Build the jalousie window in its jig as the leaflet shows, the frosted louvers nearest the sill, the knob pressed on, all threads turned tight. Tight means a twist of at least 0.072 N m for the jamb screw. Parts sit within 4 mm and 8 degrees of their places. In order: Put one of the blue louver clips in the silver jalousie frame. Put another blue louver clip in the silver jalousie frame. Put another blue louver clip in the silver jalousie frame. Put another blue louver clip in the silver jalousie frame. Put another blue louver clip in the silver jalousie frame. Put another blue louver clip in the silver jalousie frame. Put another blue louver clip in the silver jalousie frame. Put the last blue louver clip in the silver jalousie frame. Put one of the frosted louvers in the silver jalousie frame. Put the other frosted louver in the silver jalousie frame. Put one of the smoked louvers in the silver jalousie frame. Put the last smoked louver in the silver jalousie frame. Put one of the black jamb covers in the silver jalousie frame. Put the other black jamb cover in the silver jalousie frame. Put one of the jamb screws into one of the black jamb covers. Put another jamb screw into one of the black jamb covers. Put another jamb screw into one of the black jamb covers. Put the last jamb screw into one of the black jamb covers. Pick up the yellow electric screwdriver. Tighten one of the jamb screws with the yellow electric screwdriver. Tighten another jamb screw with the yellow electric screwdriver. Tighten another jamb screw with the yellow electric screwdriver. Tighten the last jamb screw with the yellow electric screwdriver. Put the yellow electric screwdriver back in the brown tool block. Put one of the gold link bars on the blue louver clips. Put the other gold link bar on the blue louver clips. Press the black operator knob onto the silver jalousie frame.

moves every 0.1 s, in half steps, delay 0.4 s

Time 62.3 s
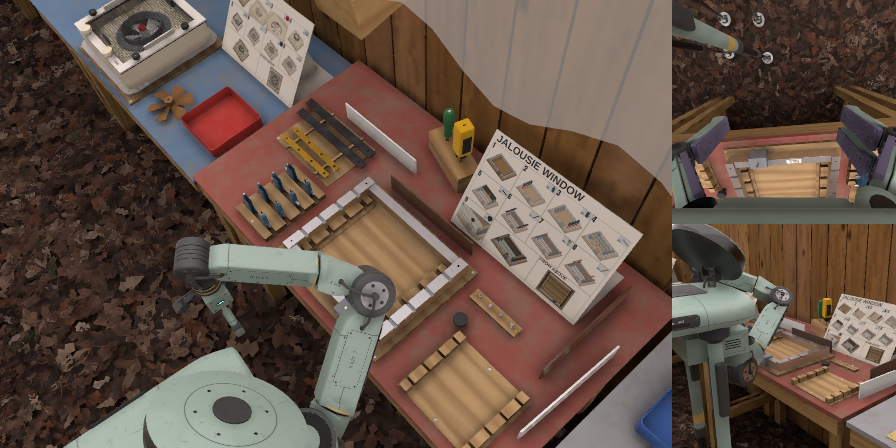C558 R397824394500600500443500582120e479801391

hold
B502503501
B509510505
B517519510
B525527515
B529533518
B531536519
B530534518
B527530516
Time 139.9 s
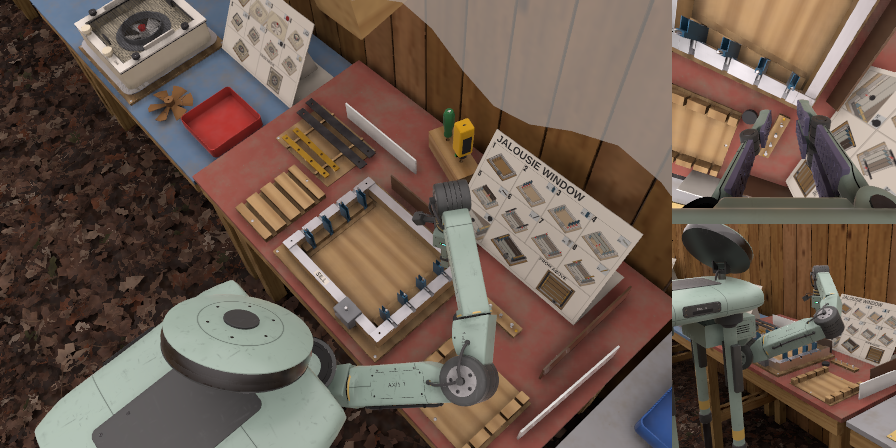C558 R525839430500600501537500593030e526811346

R556524422498460500500e479510433
R556524422498462500500e482518440
R556524424500462500500e476510443
R556522422500460500500e475510445
R554522422500460498500e474506452
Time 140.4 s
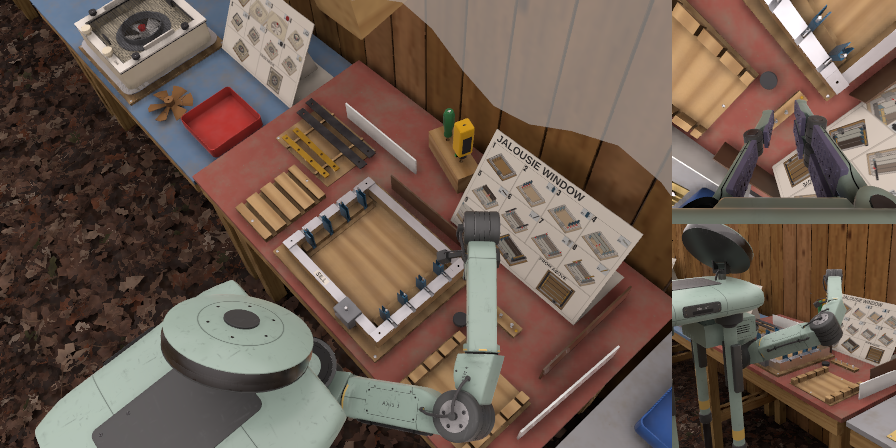C558 R539842411500600501502499600024e522811329

R553526427500462498500e477508457
R550530431498462498500e484516464
R543532440498464500500e491528471
R533534454500468500500e494530477
R521532470500476498500e493516483
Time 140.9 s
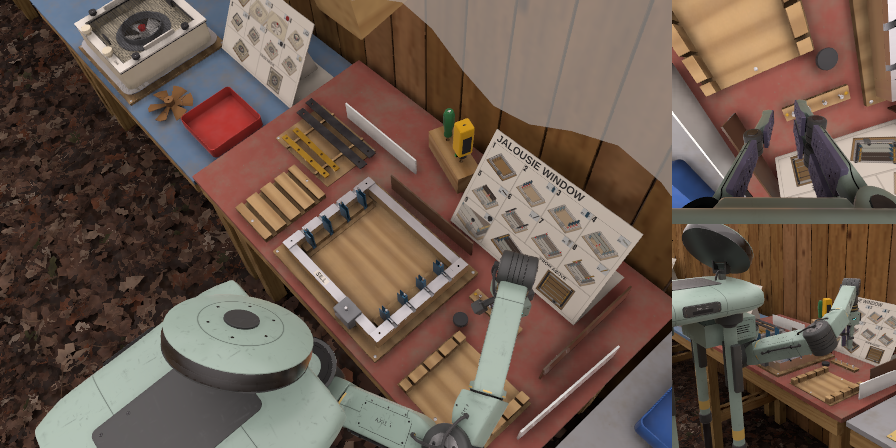C558 R554848390500600501466499594024e516814314

R512524484500484498500e492500489
R503514493e497500496
hold
hold
hold
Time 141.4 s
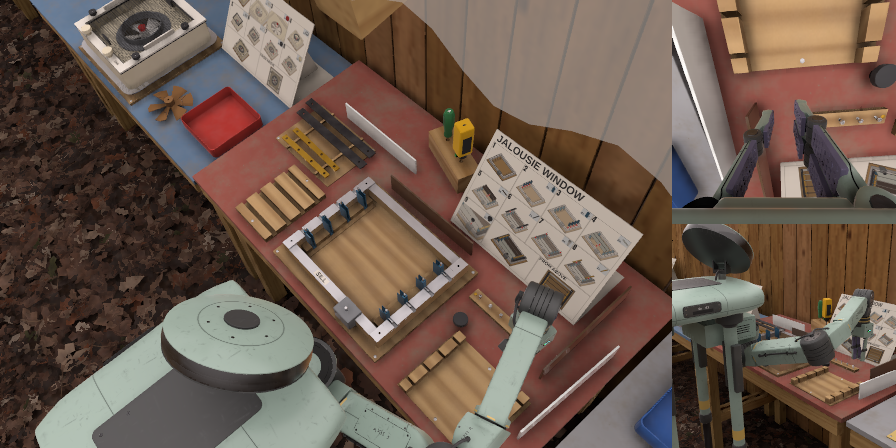C558 R563857377500600500440500580024e513820306

B500498500
B501491500
B503483500
B505475500
B506468500
B506464500
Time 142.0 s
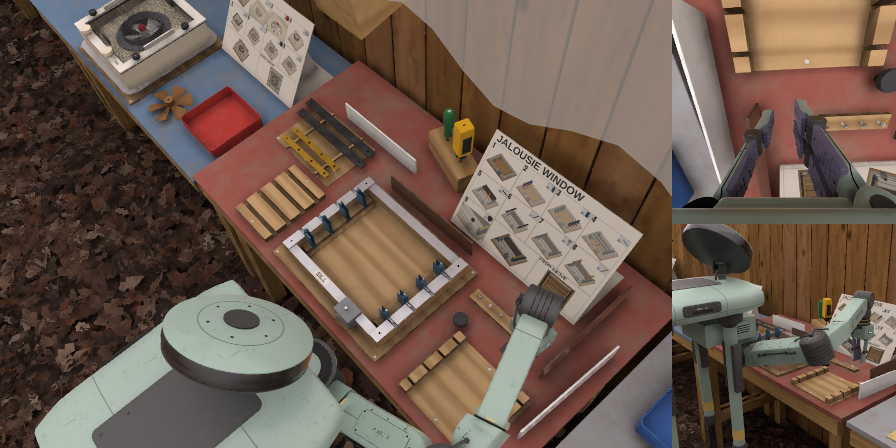C558 R563858377500600500440500580024e514820305

B506464500
B506465500
B506469500
B505474500
B503482500
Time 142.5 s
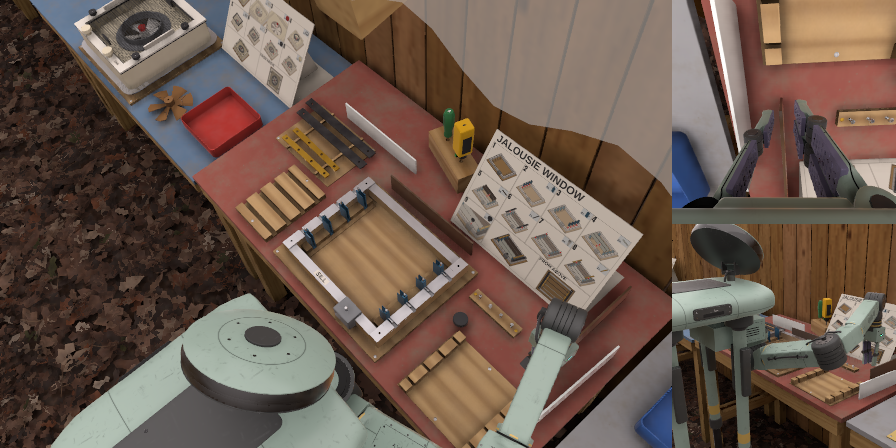C558 R575858366500600500440500580024e526820294

B502491500
hold
hold
hold
R500500500
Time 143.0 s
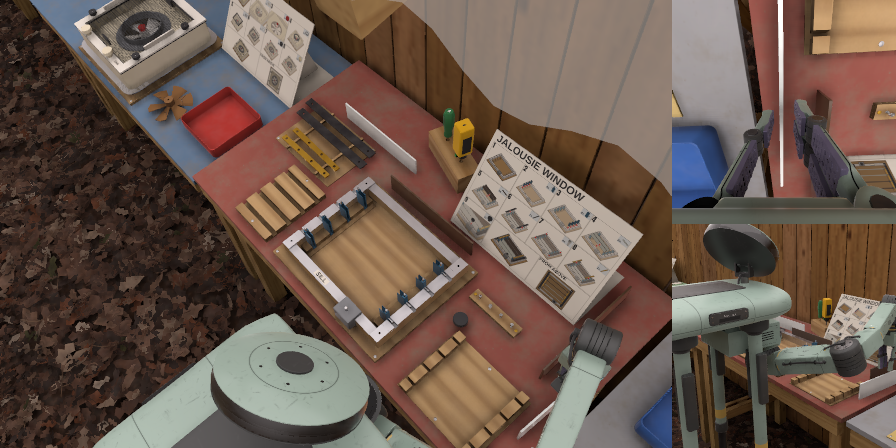C558 R586858358500600500440500580024e535820286

hold
hold
R500502500
R500518500
R500534500
R500544500
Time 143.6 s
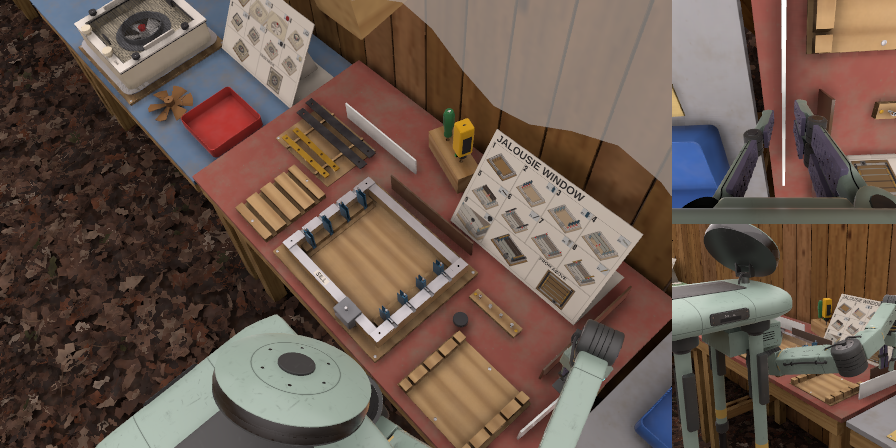C558 R586858358500600500440500580024e536820286

R500546500
R500540500
R500528500
R500516500
hold
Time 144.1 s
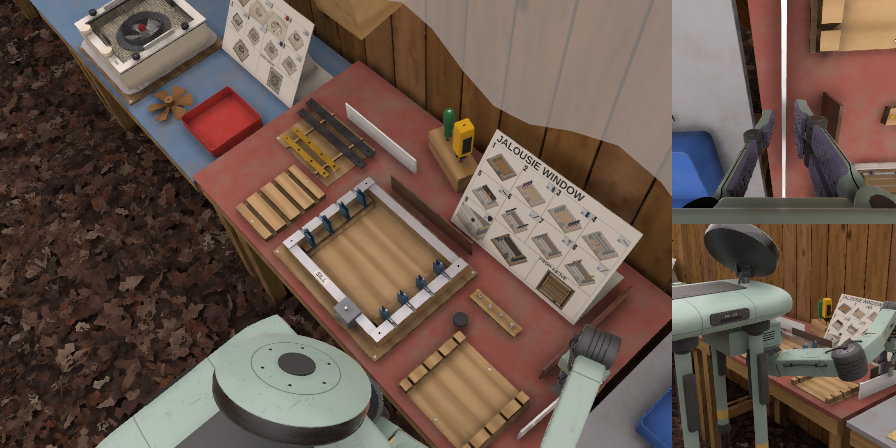C558 R586867358500600500440500580024e536825285

hold
R500500500500500500476
hold
hold
hold
hold
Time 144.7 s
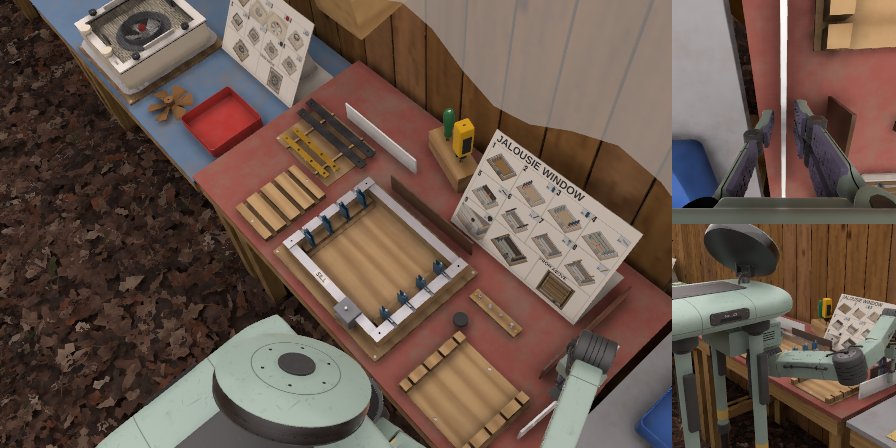C558 R586871358500600500440500580024e537827284

hold
hold
hold
hold
hold
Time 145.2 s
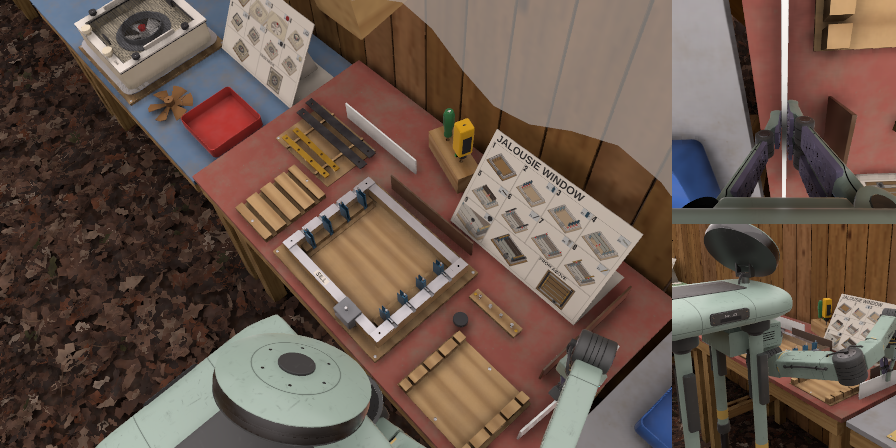C558 R586871358500600500440500580004e537827284

R500474500500502500500
R498448500500508500500
R489422506500518500500
R476408514500526500500
R456414527500532500500
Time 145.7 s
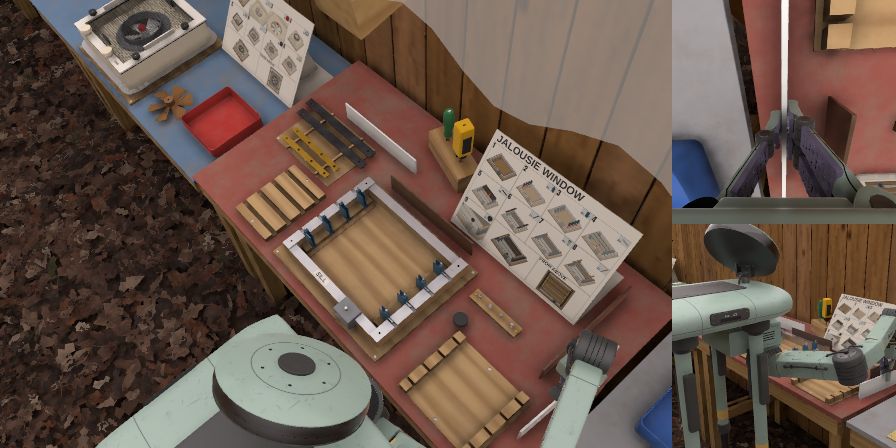C558 R586871358500600500440500580004e537827284

R438430541500534500500
R421454549498532500500e486448514
R415474552500530502500e486454514
R410488557500528502500e501480516
R410494557500526502500e514498522
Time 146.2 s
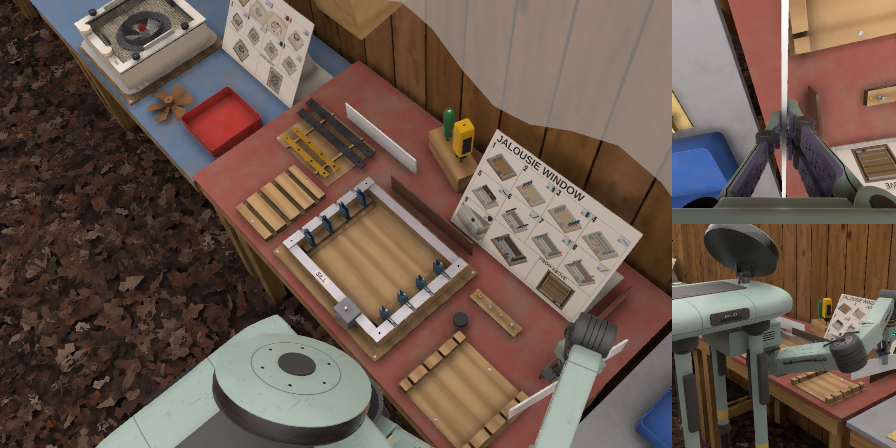C558 R581851361500600501455500590004e535816287

R410496557500526502500
R408496558502526502500e513486530
R408496558502526502500e518490538
R410496557500526502500e517482544
R408496560500526502500e521484555
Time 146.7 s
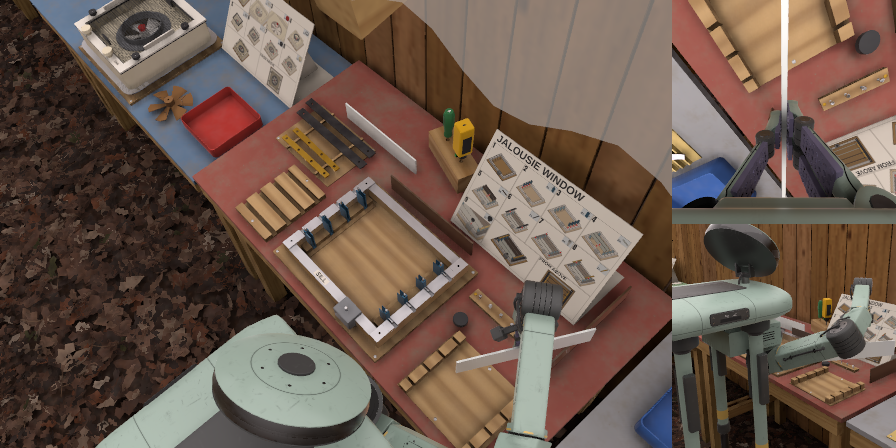C558 R559844375501600500482501598004e534807292

R406496560500526502500e531496564
R410496557502526502500e530498570
R410496557502526502500e531502580
R408496560500526500500e534506594
R410496557500526500500e525502601
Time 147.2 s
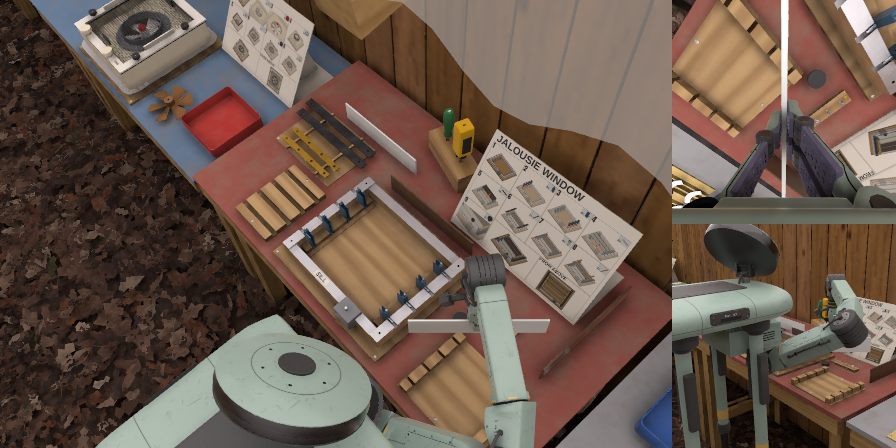C558 R532843392501600500509500600004e539802306

R410496557500526502500e519506606
R410494557502526502500e510502608
R412496557502526502500e502502613
R412496557500526500500e495504616
R410496557500526502500e485504618
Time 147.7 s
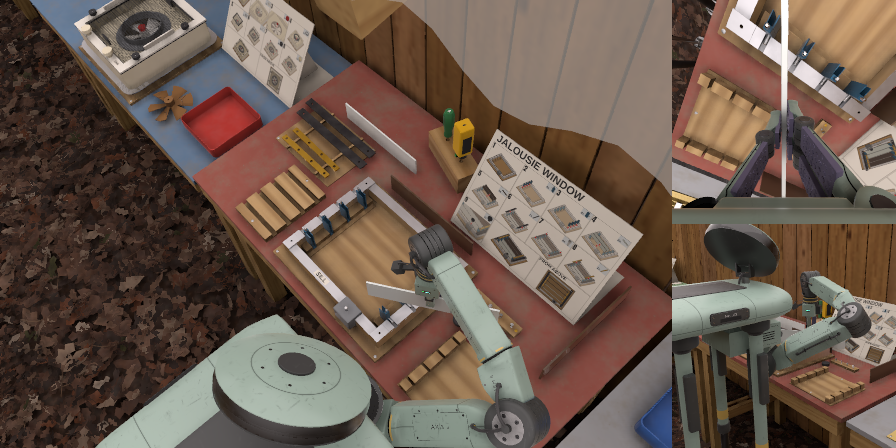C558 R507842407501600499533500594004e546802332

R408496558502526502500e474500612
R410496557502526500500e465502609
R414500555502528500500e461508606
R419508552502528502500e459510596
R430516544502524502500e462514579
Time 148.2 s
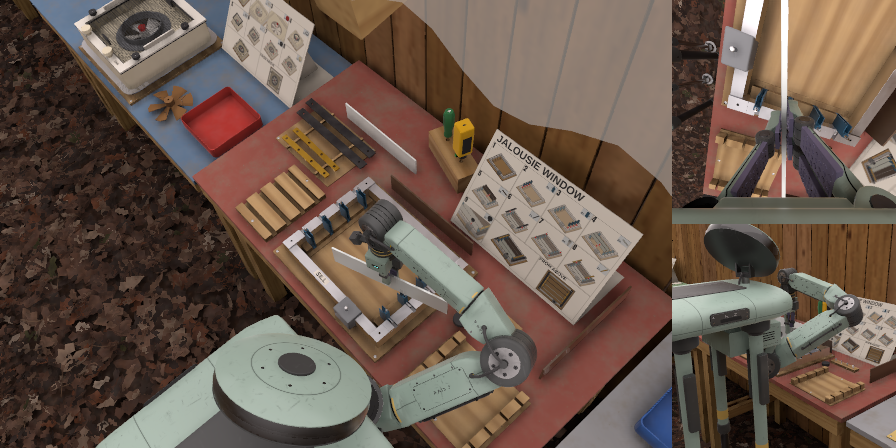C558 R485841421500600499553500585004e544802357

R452522530502520502500e475524559
R474524516500514502500e489522534
R493516507e498512512
R498504502500502500500
R500500500
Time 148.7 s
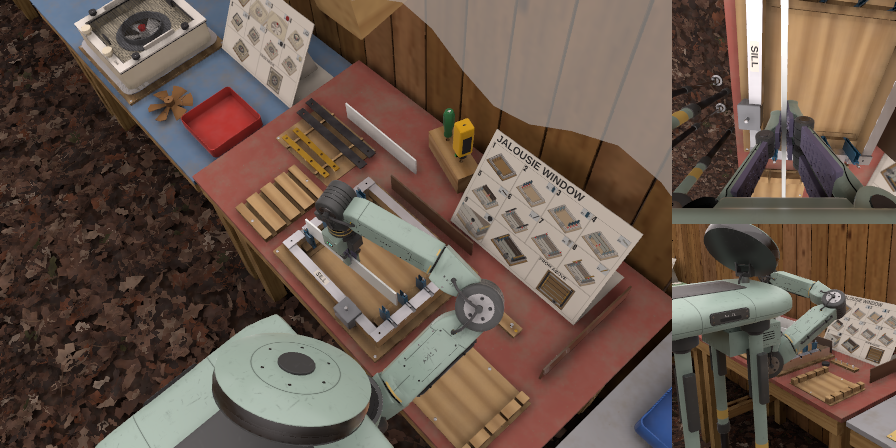C558 R463842435501600500572500569004e534803384

hold
hold
R500502500502500500500
R498504500
R498506498
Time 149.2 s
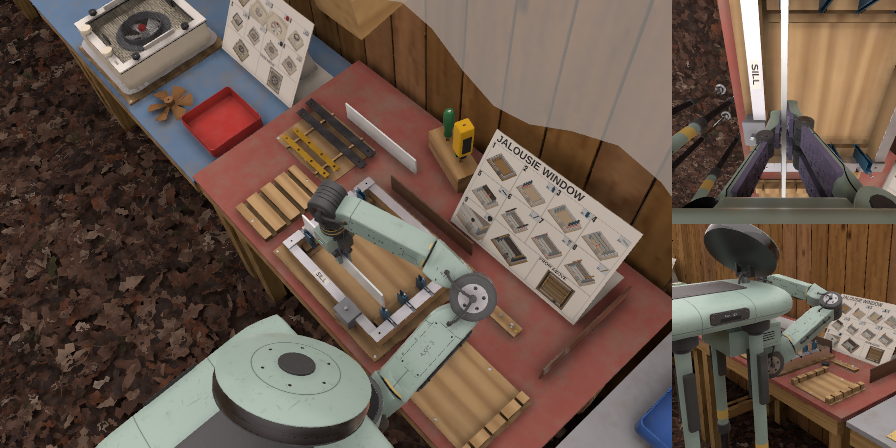C558 R460845437500600500577500564004e532806388

R500510498
R502510500
R500510500
R500510500
R500512500
R500512500
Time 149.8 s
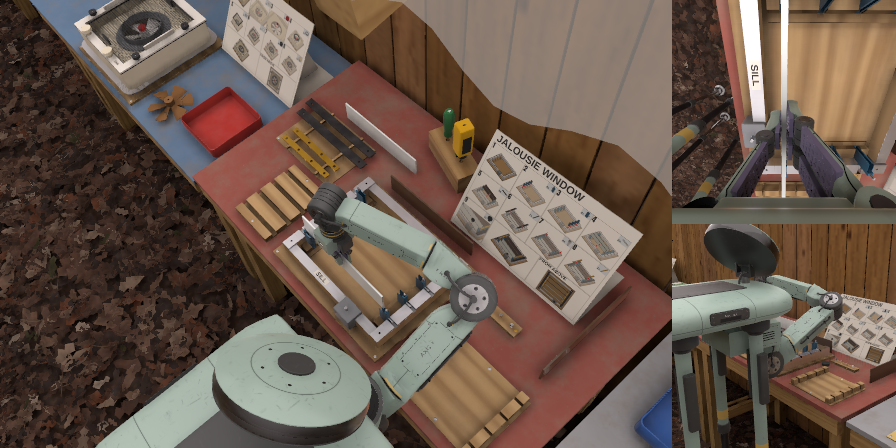C558 R459847437500600501577499564004e532806388

R500510500
R500510500
R500510500
hold
hold
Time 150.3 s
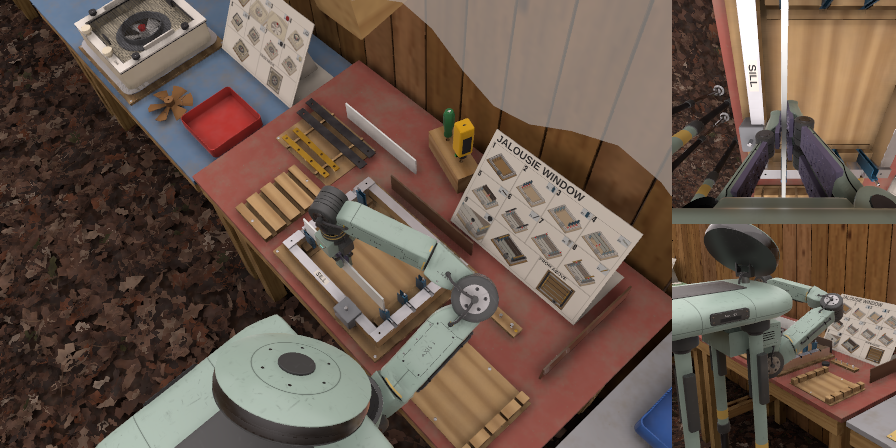C558 R459850437500600500577500564004e533808388

hold
R500518500
R500540500
R500552500
R500550500
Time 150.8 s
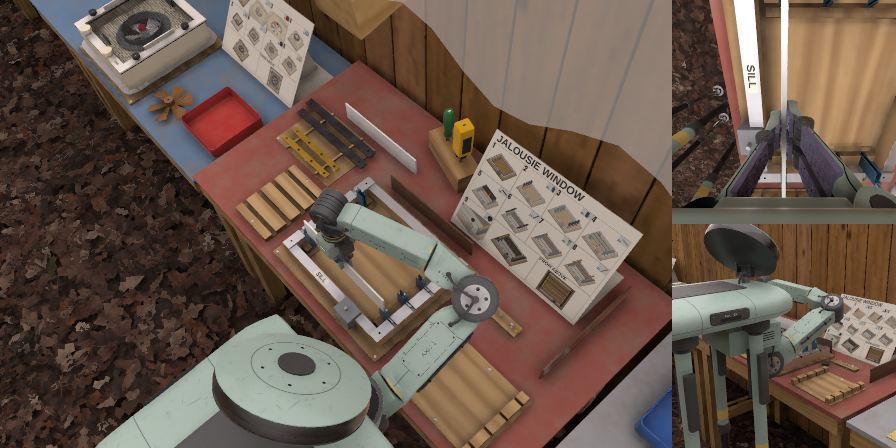C558 R459852437500600500577499564004e533808388

R500544500
R500534500
R500518500
hold
R500500500
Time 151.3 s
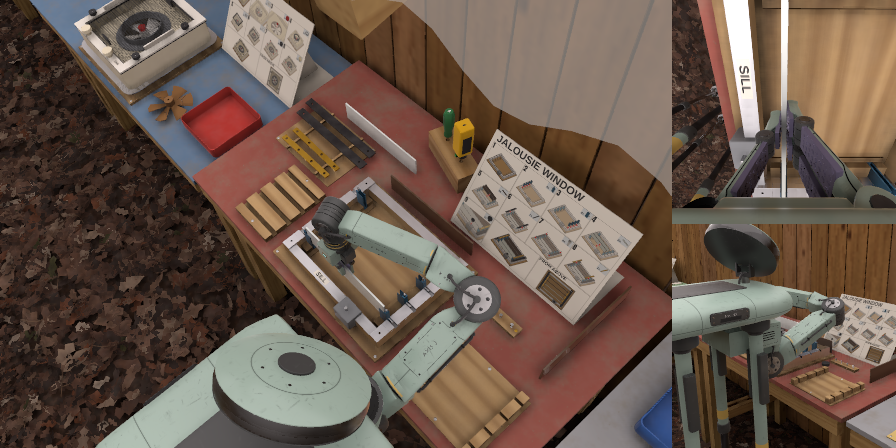C558 R459863437501600500577499564004e535813389

hold
R500500500500500500518
hold
hold
hold
hold
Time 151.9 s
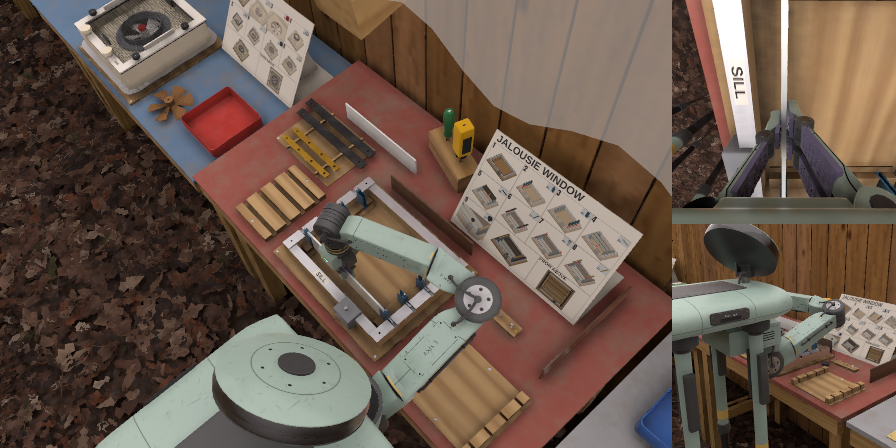C558 R459867437500600500577499564004e536814390

hold
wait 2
R500474500
R502446502
R508420509
R518410521
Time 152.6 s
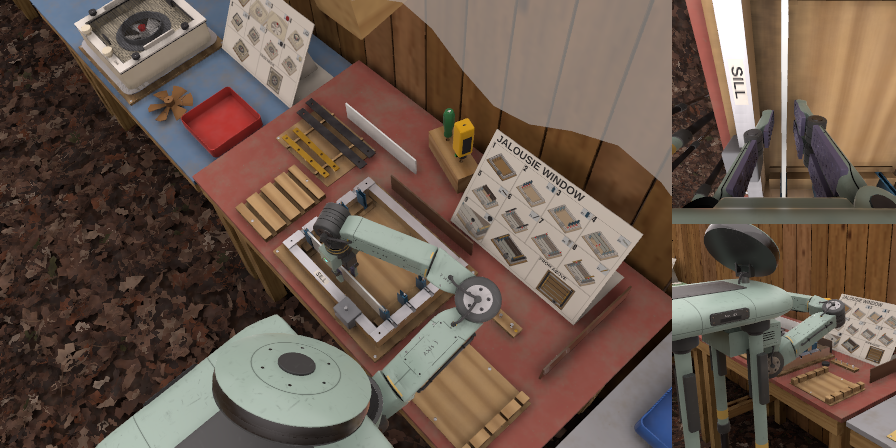C558 R459867437501600500577499564024e536814390

R537420543
R554446560
R567476574e498512511
R572502579
R574518583
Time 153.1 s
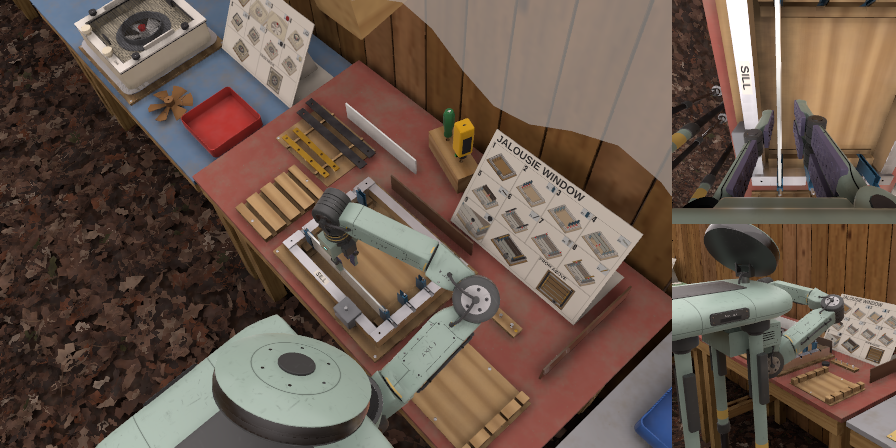C558 R462849440500600501577499564024e533807388

R574524581
R574526583
R574526583
R572526579
R574528581
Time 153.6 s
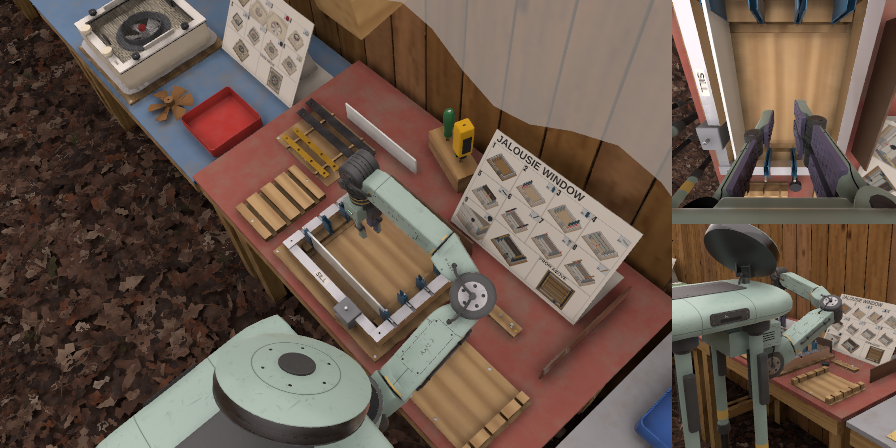C558 R480846460500600500577500564024e532811392

R572526581
R572524579
R567524574
R560522567
R547518553
